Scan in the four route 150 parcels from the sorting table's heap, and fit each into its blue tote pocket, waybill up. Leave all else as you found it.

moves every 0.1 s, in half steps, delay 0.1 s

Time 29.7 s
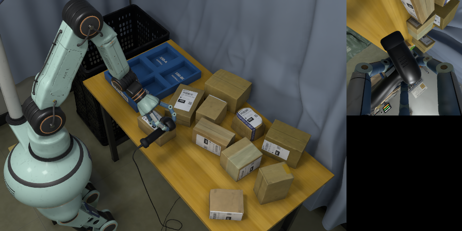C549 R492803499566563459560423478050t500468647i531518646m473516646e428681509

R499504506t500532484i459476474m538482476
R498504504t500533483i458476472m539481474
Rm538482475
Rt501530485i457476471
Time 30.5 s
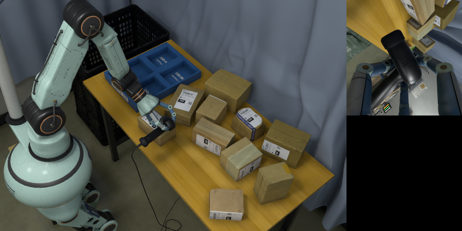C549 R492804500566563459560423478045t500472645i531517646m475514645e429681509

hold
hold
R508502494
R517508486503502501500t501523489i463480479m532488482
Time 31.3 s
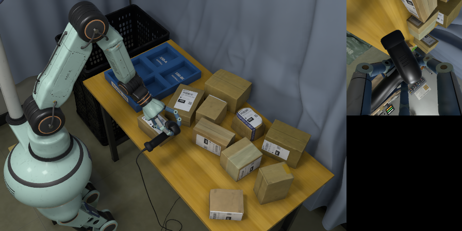C549 R498807495563566459560425472047t500471645i531517646m475515646e434683507

R573536444514514503500t501506498i485493495m510500497
R574536441514514503500t501505499i486494496m509500498
R572538442514514503500i488494497m508500498
R573538444514514503500t500504499m507500498
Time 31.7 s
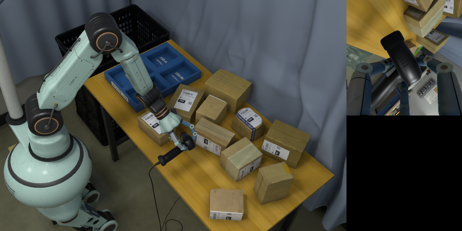C549 R513815482558571460558430458049t500469646i531518646m473516646e446690500

R573538444512516504500i489494497
R570536446511514502500i490495497m507500498
R561530452511512502500
R550524459508510502500m506500498
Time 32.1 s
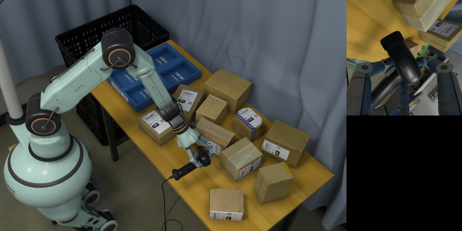C549 R529824470552576461553435445050t500468647i531518646m473516646e457699492

R534516472506508501500
R522510486503504501500
R508504494t500504499i491494498m506500499
R502500499
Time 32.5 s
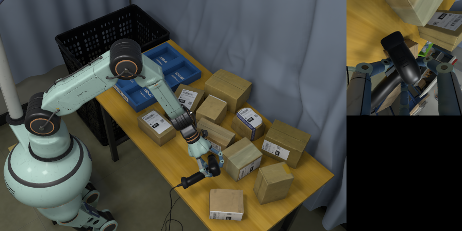C549 R537829463549578462551439439050t500468647i530518646m472516646e462705487

R500498500500500500500
hold
hold
hold
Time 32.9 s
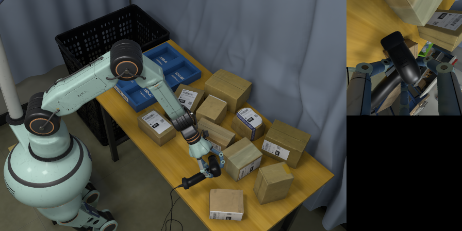C549 R537829463549578462550439439050t500468647i531518646m472516646e462705487

hold
hold
R498500501
R498502504t500513495i480488492m517494494
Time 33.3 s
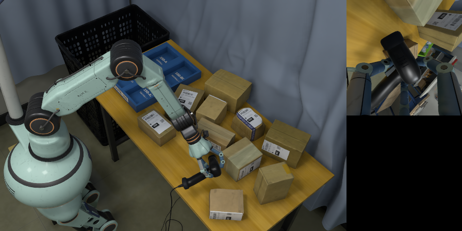C549 R537829463549578462550439439050t500468647i531518646m472516646e462705487

R499502506t500525489i467481483m531486484
R499502506t500533483i458475472m540481474
R499500503
Ri457476471
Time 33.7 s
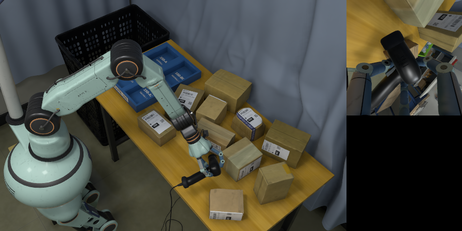C549 R537829464549578462550439439046t500471646i530517646m474515645e462705488

Rm538483476
Ri458476472
Rt501529485i458476473
Rt501528486i459477474m538483477
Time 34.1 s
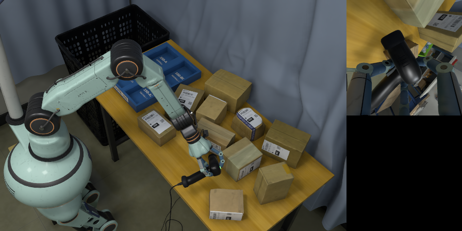C549 R537829464549578462550439439045t500472645i530517646m475515645e462705488

R506498494t501522490i465480481m532487484
R515498487500502500500t501516494i472484487m525492490
R530496473t501511497i477488492m518496494
R547492459499502498500t501508498i481490494m515498496
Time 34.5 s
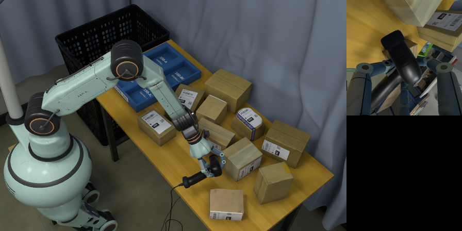C549 R539829463549578461550439439046t500471645i531517646m474515646e463706487

R564488445498502497500t501506498i484492495m512499497
R575486435498502497500t501505498i486493495m510500497
R579486430498504497500t501504498i487494496m508500497
R580486429498504497500t500504499i488494497m508500498
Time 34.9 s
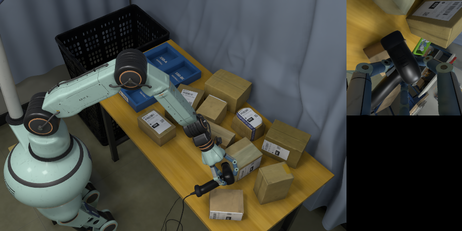C549 R552827451549577460548437439049t500469646i531518646m474516646e466711480

R576486437498502497500i489494497m507500498
R565488447498502497500
R545490460498502497500i490495498m507500499
R530494473m506500499
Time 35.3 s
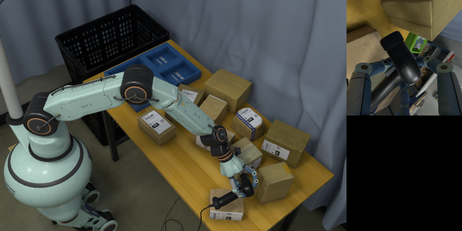C549 R568824437550576458545436438050t500468646i531518646m473516646e471720473

R515496487t500504499
Ri491494497
R501498502497500499500
hold
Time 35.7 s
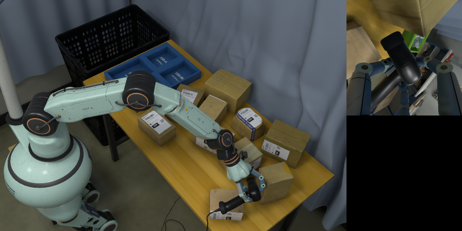C549 R572824433550575457544435438050t500468647i530518646m472516647e472723471

R500500500500500500500
hold
hold
hold
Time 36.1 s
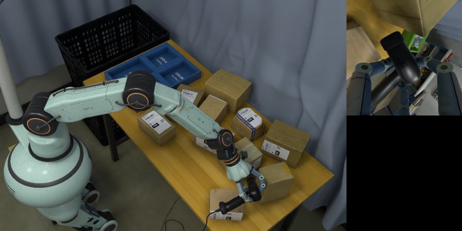C549 R572824433551574456544434439050t500468647i530518646m472516647e472723471

hold
hold
R499500506t500508498i486491496m511498497
R500502507t500519493i474485489m525491489
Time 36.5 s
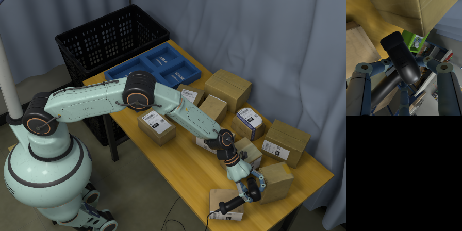C549 R572824433551574456544434439050t500468647i530518646m472516647e472723471

Rt500530486i462477477m537483478
Rt500533483i458476472m540481474
Ri458476472
Ri457476471
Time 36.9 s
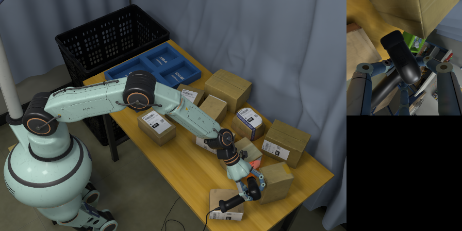C549 R572824434551574456544434439046t500471646i530517646m475515645e473724471

R498500501t500529485i457476472
Ri458476472
hold
hold
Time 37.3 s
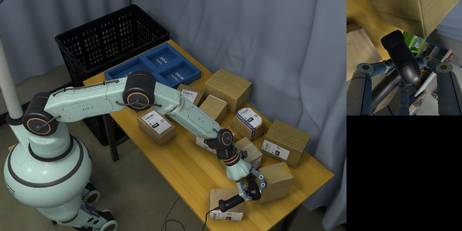C549 R572824434551574456544434439045t500472645i530517646m475514645e473724471

hold
Rm539484476
hold
hold
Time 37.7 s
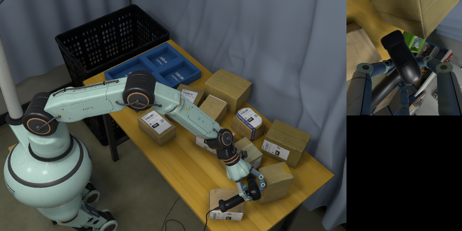C549 R572824434551574456544434439045t500472645i530517646m475515645e473724471

hold
hold
Rt501528486i458477473
hold
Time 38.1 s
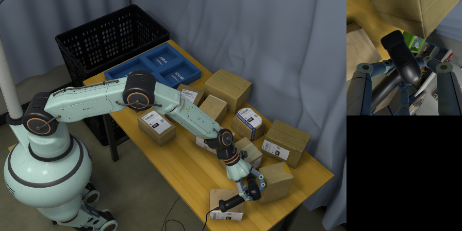C549 R572824434551574456544434439045t500472645i530517646m475515645e473724471

hold
hold
hold
hold
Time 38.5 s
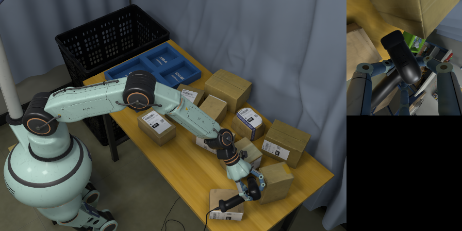C549 R572824434551574456544434439045t500472645i530517646m475515645e473724471

hold
hold
R493496507502500503500t501522490i463480479m533488482
R486492519505498504500t501516494i470484485m526493488
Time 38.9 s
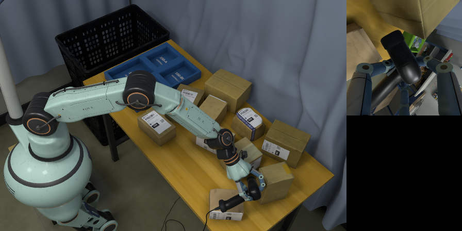C549 R572824434551574456544434439045t500472645i530517646m475515645e473724471

R473486535509498506500t501510497i476488491m520498493
R461482550514496510500t501507498i480490493m516499495
R449478563519496514500t501506498i482492494m513499496
R441476573523494516500t501505498i484493495m510499497
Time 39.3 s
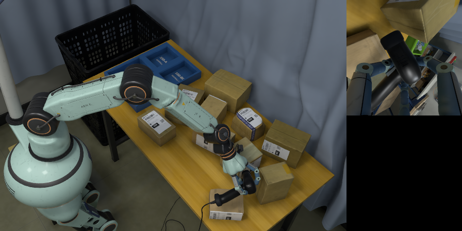C549 R567822441548579463548440435047t500470646i531518646m474516646e470717474

R439482577524494515500t501504499i486494496m509499498
R440492579524494515500i487494496m508499498
R442508575523494516500t500504499i488494497m508499498
R444524574523494516500i489494497m507499498
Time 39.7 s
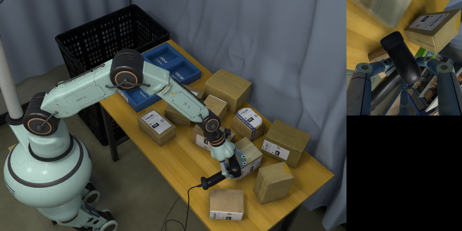C549 R554818458541589479556457429050t500468646i530518646m473516646e463705478

R444542571523494513500i490495497
R447554569523494513500
R447560569522494514500t500504499m507499498
R450562565521494513500i491495498
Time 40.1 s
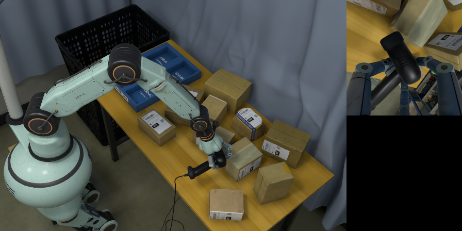C549 R542827474533594495562475426050t500468647i530518646m472516646e462704481

R456564556518494509500
R465566545516496509500
R477568530509498506500
R487566516505498504500
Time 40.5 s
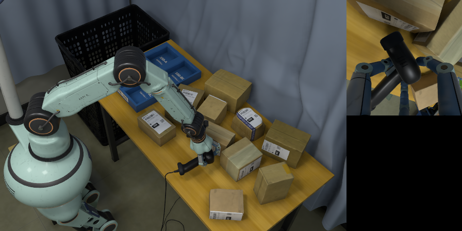C549 R533841487526596509566489426050t500468647i531518646m472516646e466710483

R494560506m506499499
R498552501
R500540500
R500528500
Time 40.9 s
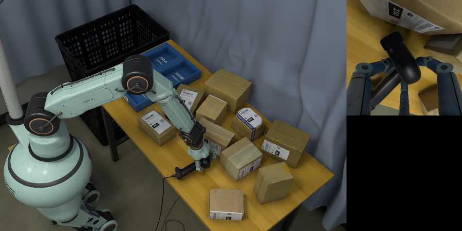C549 R531854489524596511567492426050t500468647i530518646m472517647e470719484

R500516500
R498508501
R500504500502500499500
Rt500502499i493495498m505499498
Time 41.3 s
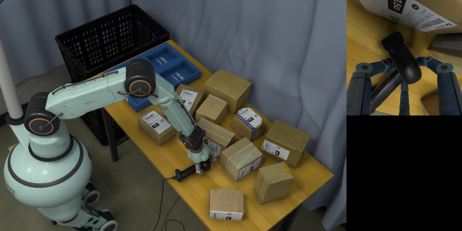C549 R531858489524596511567492426050t500469646i531519647m473517647e472723484

R500502500t500501500i498498500m502499500
Rt500499500i501500500m499500500
Rt500497500i503502499m497502500
Rt500495500i504502499m495502500
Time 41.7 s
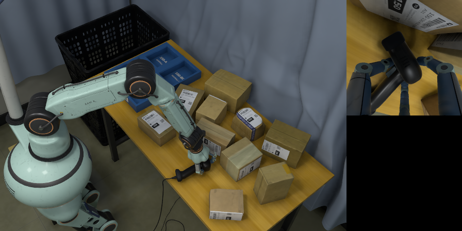C549 R531858489524596512567492426052t500468646i532520647m472517647e472723484

Rt500483500i513507499m485508499
Rt500485500i510505500m488506500
Rt500490500i505502500
Rm497501500
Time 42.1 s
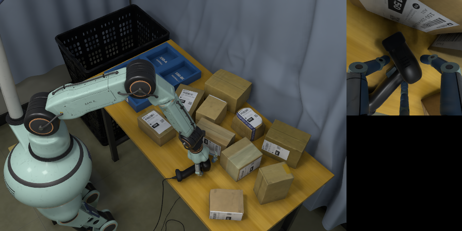C549 R531858489525596512567492426076t500455646i541525646m461523646e472723484

hold
hold
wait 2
Rt500509500i492495500m508495500
Rt500512500i490494500m510494500
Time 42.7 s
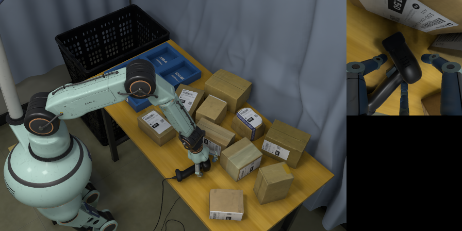C549 R531858489525596512567492426080t500452646i542524646m459524647e472723484

Rt500512500i490494500m510494500
Rt500512500i490494500m511494500
Rt500512500i490494500m511494500
Ri501501500m511494500
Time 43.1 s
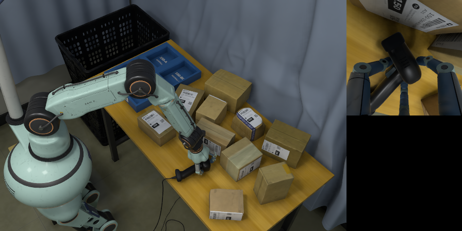C549 R531858489525596512567492426053t500467647i531518647m470517647e472723484

Rt500501499i496498499m503499499
Rt500504498i490494497m506496497
Ri489493497
Ri490494497m506497497
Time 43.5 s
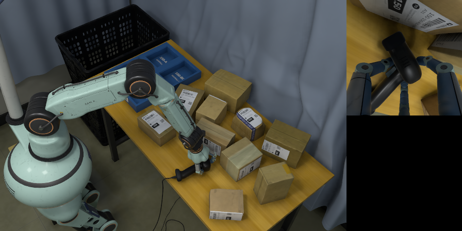C549 R531858489525596512567492426051t500468647i531518647m472516647e472723484

Ri492496497
hold
hold
hold
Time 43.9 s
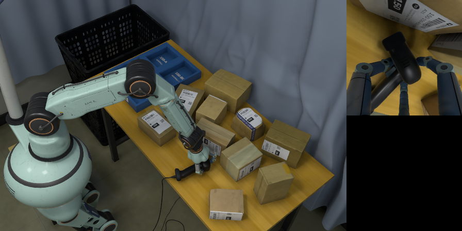C549 R531858489525596512567492426051t500468647i531518646m471516646e472723484

hold
Ri493495498m507499498
hold
hold
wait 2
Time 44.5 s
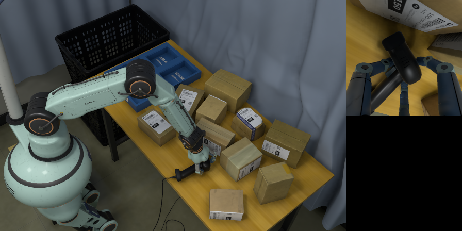C549 R531858489525596512567492426051t500468647i531518646m472516646e472723484

hold
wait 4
R500496500
R500490500
R501478494498500501500
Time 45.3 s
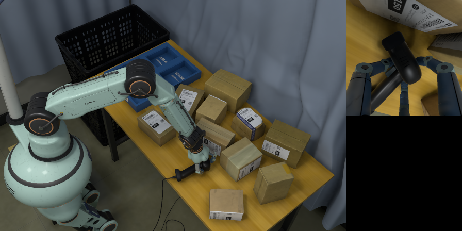C549 R531858489525596512567492426051t500468647i531518646m472517646e472723484

R504466488496502501500
R511454473493504500500
R521446459487506499500
R530444441483508499500
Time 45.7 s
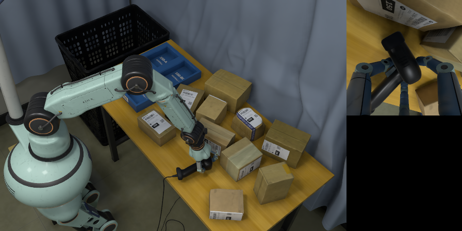C549 R533850485525597507565489425051t500468647i531518646m472517646e470718483

R536444428480510499500
R540444420476512497500
R542444419474512498500
R542450419474512498500
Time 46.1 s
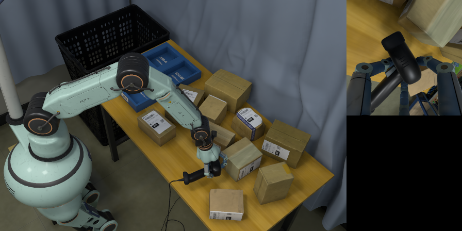C549 R541838469526596491559476423051t500468647i531518646m472517646e467712480

R544456415473512496500
R546464411472512495500
R546472411474512493500
R545480412474514493500
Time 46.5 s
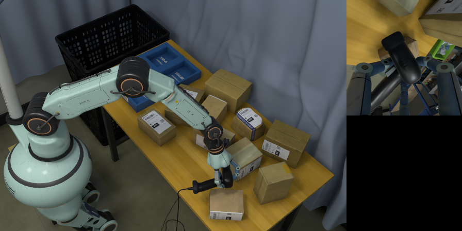C549 R550829450527592471552460424051t500468647i531518646m472516646e468713476

R546482411472512495500
R540488420474510493500
R533490434479508495500
R523492456485506496500
